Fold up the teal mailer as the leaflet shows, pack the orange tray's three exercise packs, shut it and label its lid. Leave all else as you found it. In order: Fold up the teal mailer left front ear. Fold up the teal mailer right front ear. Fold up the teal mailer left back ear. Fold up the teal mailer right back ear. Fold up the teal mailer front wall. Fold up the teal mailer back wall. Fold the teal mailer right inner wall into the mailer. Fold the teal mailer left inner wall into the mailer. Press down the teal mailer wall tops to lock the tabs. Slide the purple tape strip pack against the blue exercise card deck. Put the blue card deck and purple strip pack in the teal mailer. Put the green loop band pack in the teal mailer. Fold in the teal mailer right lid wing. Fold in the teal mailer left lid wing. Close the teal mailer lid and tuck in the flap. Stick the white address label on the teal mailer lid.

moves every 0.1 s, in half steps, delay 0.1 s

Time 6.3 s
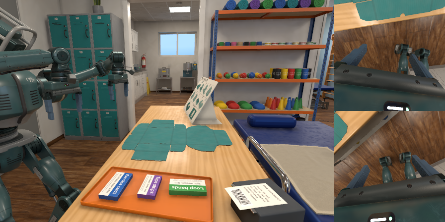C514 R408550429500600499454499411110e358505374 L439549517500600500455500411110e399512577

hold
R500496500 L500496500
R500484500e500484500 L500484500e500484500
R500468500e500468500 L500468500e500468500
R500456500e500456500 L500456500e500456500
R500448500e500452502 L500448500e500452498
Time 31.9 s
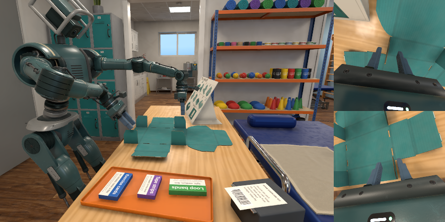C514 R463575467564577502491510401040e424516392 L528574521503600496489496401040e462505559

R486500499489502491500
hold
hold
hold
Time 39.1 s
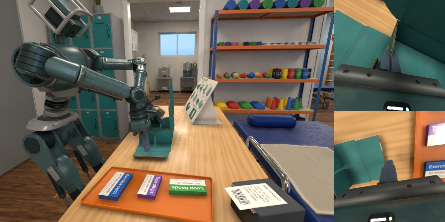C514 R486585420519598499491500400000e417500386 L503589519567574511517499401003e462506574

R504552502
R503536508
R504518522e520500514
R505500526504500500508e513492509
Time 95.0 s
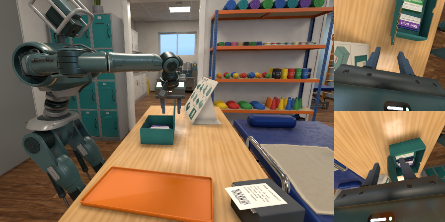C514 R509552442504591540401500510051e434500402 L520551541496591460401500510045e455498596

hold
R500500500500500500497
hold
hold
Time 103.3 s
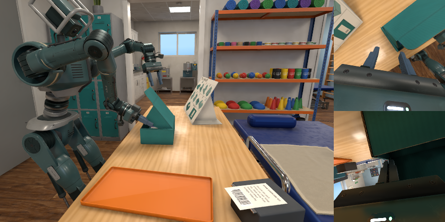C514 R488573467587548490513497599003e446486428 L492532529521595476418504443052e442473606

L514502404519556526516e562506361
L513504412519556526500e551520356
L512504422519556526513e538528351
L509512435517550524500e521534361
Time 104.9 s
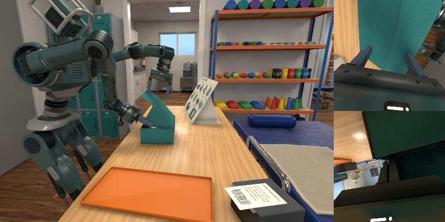C514 R488573467587548490513497599003e446486429 L491544499475597502404475508086e460485557

L488544501499500488492e502500520
L498538500498500480500e500494520
L508532501497500474486
L510526501498500478500
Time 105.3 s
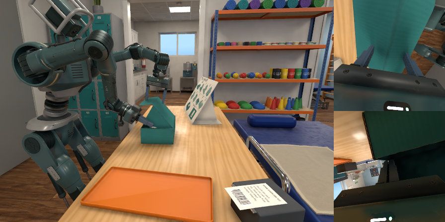C514 R488573467587548490513497599003e446486429 L489551500483599501402483508072e460485561

L510524499498500480482
L510522499499498474500
L510520501499500468490
L510516501496500462490
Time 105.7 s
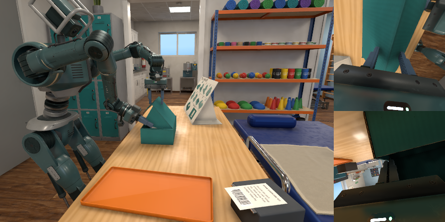C514 R488574467587548490513497599003e446486429 L491554499502600500400502508048e460483565

L510512501496500460490e489468511
L508510501496500464490
L506506501499500470490
L502506500498500482500
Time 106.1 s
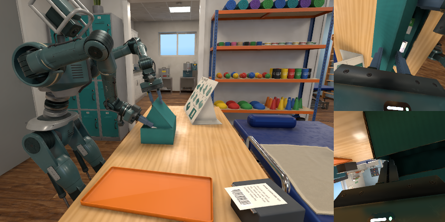C514 R488573467587548490513498599003e446486429 L494555499529596497405529508031e457476567

L500504500
hold
hold
R500500500500500498513 L510504503501502494494
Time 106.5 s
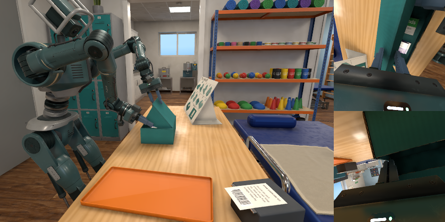C514 R488573467587548490513497599003e446486429 L494555499534594497406535507029e457475568

R496500500 L519504504501502488500
R476500503498496504500
R458498500495492513500e491490473 L508504503500500496500
R459490470497494524500e467484421 L500508502500500498500
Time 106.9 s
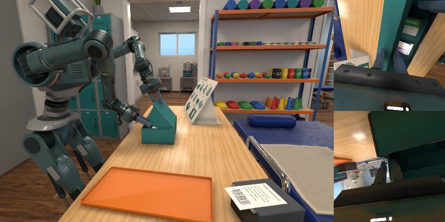C514 R485573467587549491511499599016e445486428 L496555500539592496409540509024e457474567

R467484437503498532503e436480370 L494512503499500494504
R482482422520506532500e407490347 L484524504501500486500
R494484420533512527503e390512353 L477536507499500474500
R507486411540518520500e373532361 L473546507498500462500
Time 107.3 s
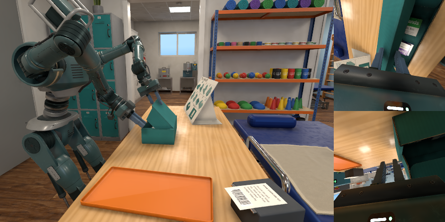C514 R479570455574567495513493599022e434483406 L494557500547588496412547508029e457474567

R515488398542524516500e362550378 L475552507497500454500
R522492385545528511500e359564400 L478552504495500456500e516548462
R529494376547530507505e366566428 L482546502496500466509e520564476
R536496367548532501500e384560452 L484532502500500498500
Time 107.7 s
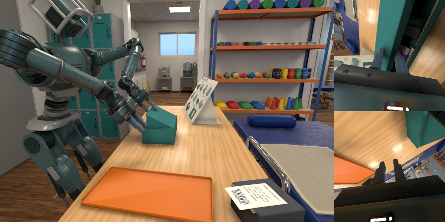C514 R482567434566575505532466588026e406492380 L489567500571570493431572507030e458478561

R538496365550532497503e408544472 L484520504503500532519
R540498369549530491500 L482510504506498556500
R544500381547528487503 L480504502507498564520
R538500405537522486500 L482504500504500554500
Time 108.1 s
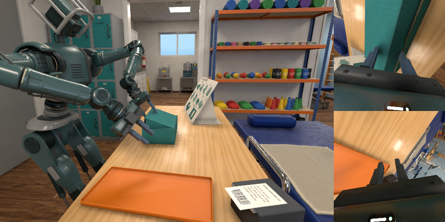C514 R491567406571568516547437562033e387501373 L485570501553585496415553508058e459481563

R531500430527518487500 L486504499502500536500
R525500447523514488500 L486508501503500526500
R525498449521512488500 L484510500503500524507
R525500449521512488500 L488512501502500522500
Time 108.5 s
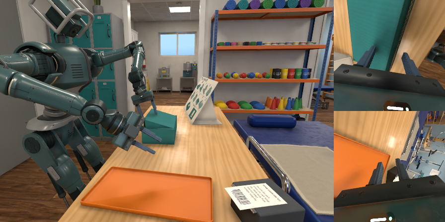C514 R497567392579558520547422541033e386503373 L482571501529596497405529509073e459481567

R525502453521514486503 L490512501502500520500
R525502455520514484504 L488514501502500518500
R528500457522512482500 L490518501501500514500
R532500456524514477500 L494524503
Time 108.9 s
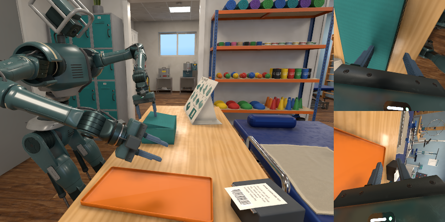C514 R503567382587546519541412524037e386511373 L480573501516599498402516509076e460485568

R532500460524514475500 L496528502
R531500469521514474500 L498526502
R526498475520512476503e508564521 L500504502498500502500
R522500484516510478500e510556521 L504464504494500505500e496478519
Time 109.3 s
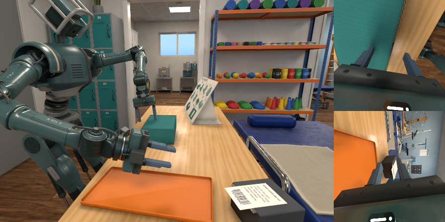C514 R509567375595527517527404505040e387526377 L479578501514599498401514509076e461488567

R517496492510508483500 L521436512491500507489
R508500497505504491500 L545436525489500509500
L565454539491500509477
L575466542491502509500
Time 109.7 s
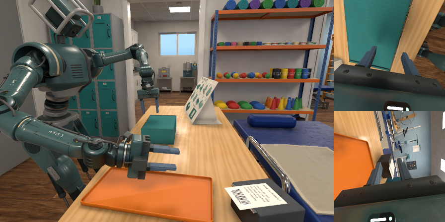C514 R512567373597517514518402498040e388534380 L485566505508599492401509509061e459485574

L571472541489502509479
L565474539489500507500
L556478532489500507479e498512518
L543482524491502507500e499510510
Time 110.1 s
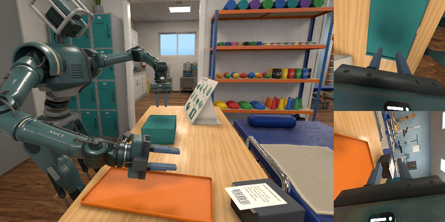C514 R512567373597517514518402498040e388534380 L499560514502599484400504509031e458488583

R500500500 L530488515493500507500e499508506
L515494508
L504500502498500500500
hold
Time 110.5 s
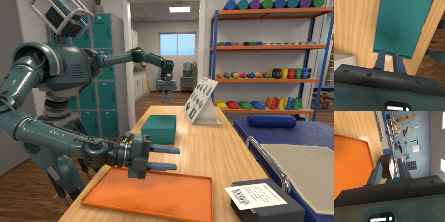C514 R512567373597517514518402498040e388534380 L505558517498598479400500509020e458490584

hold
B500499500
B499496502
B499492504
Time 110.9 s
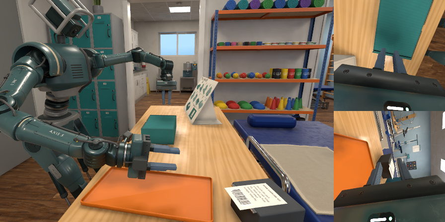C514 R512567373597517515518402498040e388534380 L504559517498598479400500509020e458490584

B498488506
B498484508
B498480510
B498476512
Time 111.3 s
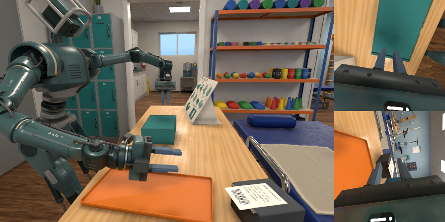C514 R513567370597517516518402499040e389534376 L503559514499598479400500507020e456490581

B497473514
B496470516
B496467517
B496465518
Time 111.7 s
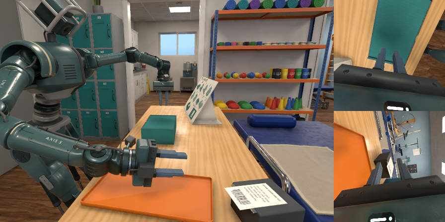C514 R516567365596517521518402499040e392534366 L500559508500598479400500503020e451490574

B496463519
B496461519
B496460520
B496460520
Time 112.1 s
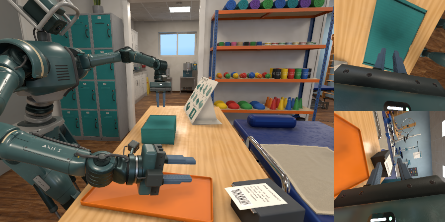C514 R521567358595517526518402500040e397534353 L497558500501598479400500498020e444490563

B495461520
B495462520
B496462520
B496463519
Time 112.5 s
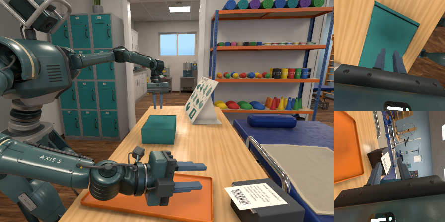C514 R526567351593517531518402501040e402534338 L493558492502598479400500492020e437490551

L500500500 B496465517
B497468516
B497471515
B497474514
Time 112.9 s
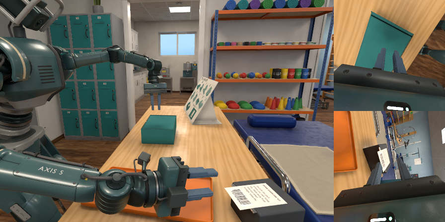C514 R531567345592517536518402502040e408534326 L491558484503598479401500487020e432490540

B497478512
B498481510
B498485507
B499489505
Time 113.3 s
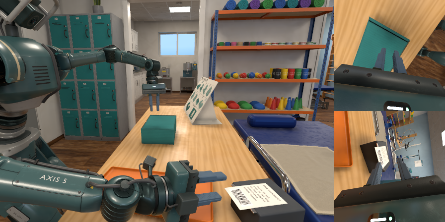C514 R534567342590517539518402503040e413534318 L490558479504598479401500484020e428490533

B499494503
hold
hold
hold
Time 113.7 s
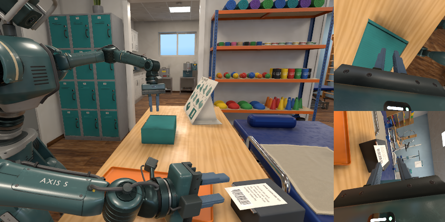C514 R535567341590517540517402503040e414534315 L490558478504598479401500483020e427490531

hold
R506524503500500500496
R513546508
R524550516500500500496
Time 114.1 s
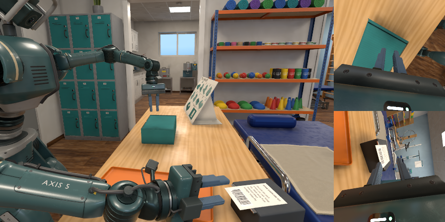C514 R535570341590517540518402503036e414535316 L489558478504598479401500483020e427490531

R534538518500500500496
R536524518500500500496
R530512515500500500496
R519504509500500500496
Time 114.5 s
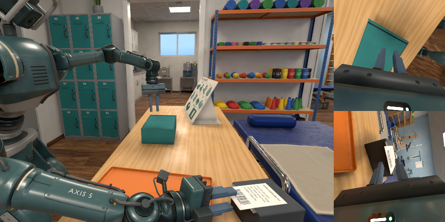C514 R542577345590517540517402503028e421541324 L490558478504598479401500483020e427490531

R506502503500500500496
R500500498500500500496
R500500500500500500496
R500500500500500500496
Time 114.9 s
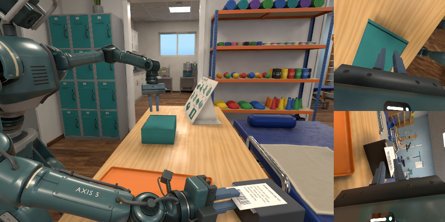C514 R544578346590517540517402503020e424542327 L490558478504598479401500483020e427490531

R500500500500500500496
R500500500500500500496
R500500500500500500496
R500500500500500500496
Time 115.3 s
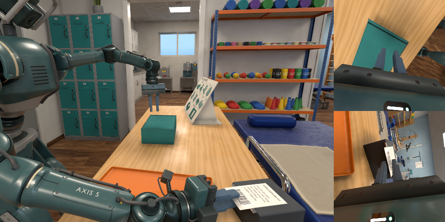C514 R544578346590517540517402503012e424542327 L490558478504598479401500483020e427490531

R500500500500500500497
hold
R500500500500500500497
hold
